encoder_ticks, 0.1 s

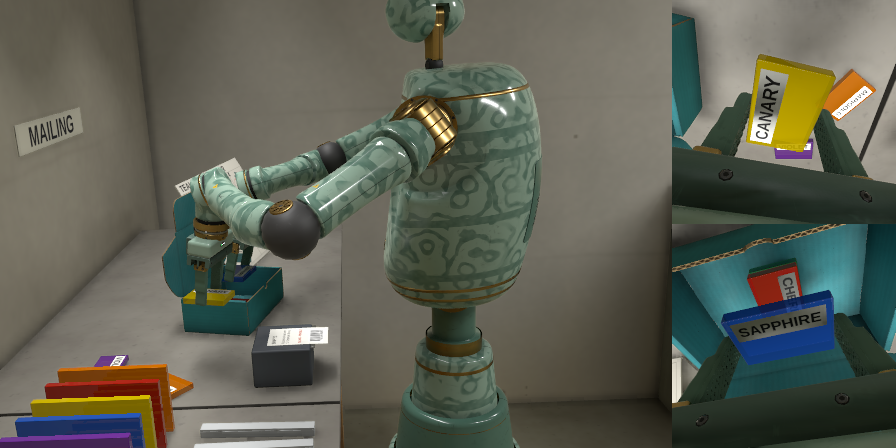R joints 67 6 -81 79 81 -104 107, 497 20 112, 27 -1 -96, 4 100 0, 86. L joints 57 52 -61 108 98 -109 82, 460 274 152, 15 0 -99, 4 100 1, 58. Torso joints 434. Base. Camera -98 1493 634, 23 -94 -26, -97 -22 -5
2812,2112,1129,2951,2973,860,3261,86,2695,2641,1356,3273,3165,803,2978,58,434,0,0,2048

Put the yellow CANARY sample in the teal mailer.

2797,2105,1127,2916,2945,893,3228,78,2695,2641,1356,3273,3166,802,2978,50,434,0,0,2048
